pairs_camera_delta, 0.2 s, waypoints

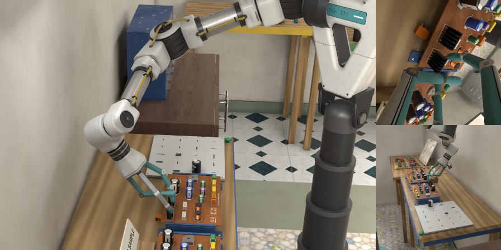R -60 229 1681, 58 74 34, 81 -48 -35, 52, tips 0 41 171, 24 12 202, -25 14 203. Base. Camera 1033, 2 -89 -45

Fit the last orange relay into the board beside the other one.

position x=+0 y=-17 z=-13 rotation rx=+3.9 ry=+2.5 rz=+7.7 grip=+3 thumb thumb_x=+0 thumb_y=+2 thumb_z=-2 index index_x=+1 index_y=+1 index_z=-1 middle middle_x=+0 middle_y=+1 middle_z=-1 | base forward=+0 left=+0 turn_left=+0.0
